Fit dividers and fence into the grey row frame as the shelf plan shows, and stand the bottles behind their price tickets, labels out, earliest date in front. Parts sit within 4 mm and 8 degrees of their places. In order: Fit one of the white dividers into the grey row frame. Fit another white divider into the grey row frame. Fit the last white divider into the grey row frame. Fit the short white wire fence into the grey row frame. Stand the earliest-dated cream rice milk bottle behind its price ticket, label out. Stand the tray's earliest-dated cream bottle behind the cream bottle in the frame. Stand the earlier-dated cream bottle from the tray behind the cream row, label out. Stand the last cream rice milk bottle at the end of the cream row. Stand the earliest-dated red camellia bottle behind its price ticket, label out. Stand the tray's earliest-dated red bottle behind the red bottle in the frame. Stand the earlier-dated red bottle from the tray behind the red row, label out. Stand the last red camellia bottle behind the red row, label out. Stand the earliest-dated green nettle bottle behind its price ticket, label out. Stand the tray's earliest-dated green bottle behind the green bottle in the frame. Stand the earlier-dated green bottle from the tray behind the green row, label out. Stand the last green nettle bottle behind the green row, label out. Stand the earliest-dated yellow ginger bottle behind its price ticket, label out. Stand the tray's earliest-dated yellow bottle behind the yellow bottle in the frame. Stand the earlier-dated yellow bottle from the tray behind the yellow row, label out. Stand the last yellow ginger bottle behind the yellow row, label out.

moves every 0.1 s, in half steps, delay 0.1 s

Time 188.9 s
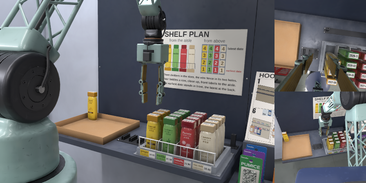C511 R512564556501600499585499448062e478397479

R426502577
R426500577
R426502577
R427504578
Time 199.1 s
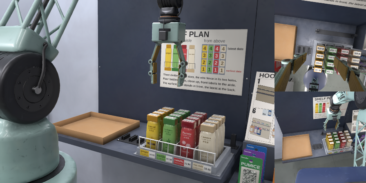C511 R533543540500600500586500448111e483387460

hold
hold
hold
hold
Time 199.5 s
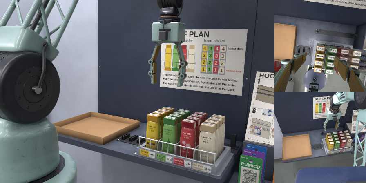C511 R533543540500600500586500448111e483387460

hold
hold
hold
hold
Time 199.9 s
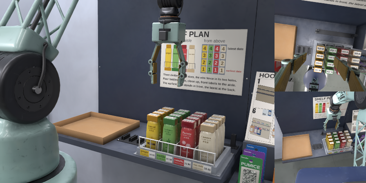C511 R533543540500600500586500448111e483387460

done
